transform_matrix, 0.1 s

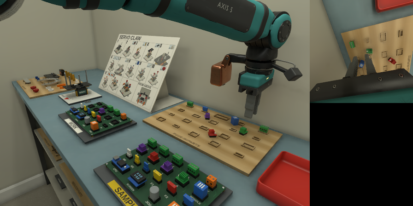R 801 -348 74, 6 -1 -100, -98 21 -6, 22. Camera 216 -405 313, 77 52 -38, 56 -83 0
matrix: -0.213 -0.975 0.060 0.801 -0.977 0.213 -0.006 -0.348 -0.007 -0.060 -0.998 0.074; gripper: 0.022

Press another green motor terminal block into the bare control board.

matrix: -0.212 -0.975 0.070 0.816 -0.977 0.212 -0.010 -0.386 -0.005 -0.070 -0.998 0.059
